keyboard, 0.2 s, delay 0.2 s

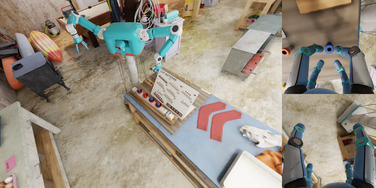R -739 613 1202, 1 100 -2, 94 -1 -34, 126, tips 0 -73 123, 72 0 123, 0 72 123, -72 0 123. L 71 947 1042, -2 100 -1, -96 -2 26, 38, tips 0 26 123, 26 0 123, 0 -26 123, -26 0 123. Base. Camera 1849, -11 78 62, 99 14 0

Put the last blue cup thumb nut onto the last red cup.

-
